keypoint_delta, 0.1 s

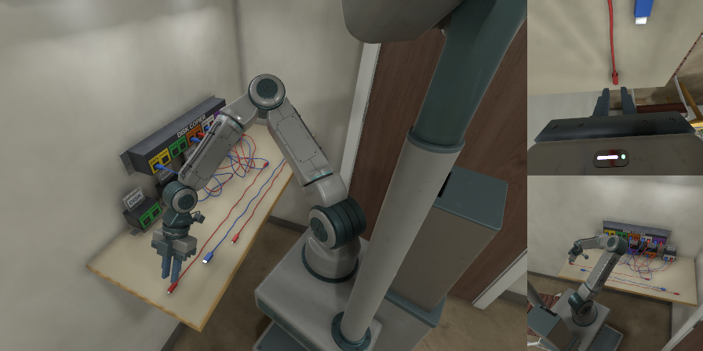R -279 625 366, -22 86 -45, 91 1 -42, 20. Base. Camera 676, -3 62 78, 100 4 0

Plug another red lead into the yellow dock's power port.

R499511498 B500500500
